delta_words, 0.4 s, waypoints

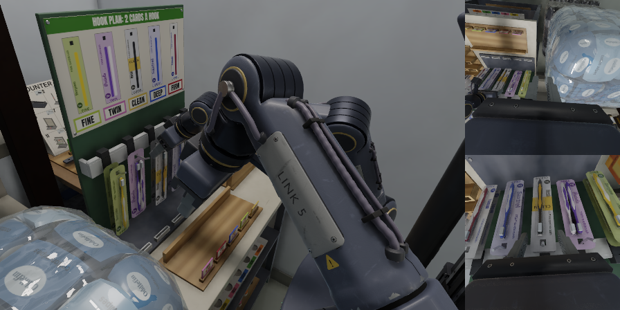R -170 450 717, -58 75 32, -50 -2 -87, 61. L -41 306 334, -35 92 20, -50 0 -86, 17. Base. Camera 721, 4 54 84, 100 -8 0

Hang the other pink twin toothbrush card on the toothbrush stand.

R right 47 up 32 away 2 tipaway 0 open 11 L right 0 tipaway 0 B500500500
